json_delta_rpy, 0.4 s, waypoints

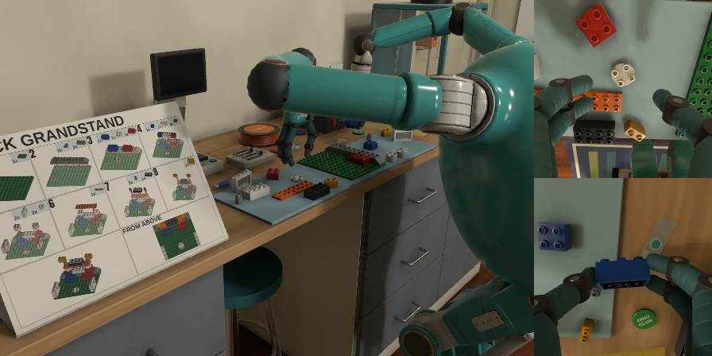R 557 -167 79, 3 10 -99, 99 14 5, 42, tips 0 -30 145, 12 29 146, -12 29 146. L 462 211 77, 1 0 -100, 0 -100 0, 57, tips 0 38 146, 12 -36 147, -12 -37 147. Base. Camera -319 1129 494, 65 -67 -37, -72 -70 0

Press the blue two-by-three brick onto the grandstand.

{"right": {"position": {"x": -78.3, "y": -39.9, "z": -10.6}, "rotation": {"roll": 28.3, "pitch": 4.1, "yaw": -1.8}, "grip": 0.22, "thumb": {"thumb_x": 0.0, "thumb_y": 14.8, "thumb_z": -3.9}, "index": {"index_x": 0.0, "index_y": -12.8, "index_z": -3.0}, "middle": {"middle_x": 0.0, "middle_y": -12.7, "middle_z": -2.9}}, "left": {"position": {"x": -0.3, "y": 0.0, "z": 0.5}, "rotation": {"roll": 0.1, "pitch": -0.1, "yaw": 0.1}, "thumb": {"thumb_x": 0.0, "thumb_y": -0.2, "thumb_z": -0.1}, "index": {"index_x": 0.0, "index_y": -0.3, "index_z": 0.0}, "middle": {"middle_x": 0.0, "middle_y": 0.2, "middle_z": 0.0}}, "base": {"forward": 0.2, "left": 0.1, "turn_left": 0.0}}
